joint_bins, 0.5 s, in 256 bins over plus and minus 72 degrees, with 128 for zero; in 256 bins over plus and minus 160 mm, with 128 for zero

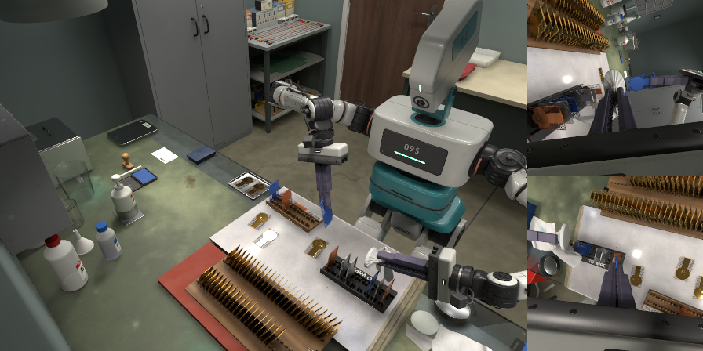R joints 118 37 -89 97 113 -85 57, 472 -92 268, 18 28 -94, 12 -96 -26, 1. L joints 67 62 -67 98 147 -52 12, 493 108 199, 12 -96 -26, -6 -26 96, 10. Torso joints 251. Base. Camera 1140 313 942, -57 -55 -60, -68 73 -3

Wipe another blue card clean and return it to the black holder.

128 114 125 126 123 129 140 0 141 138 121 140 112 125 154 0 128 128 128 128
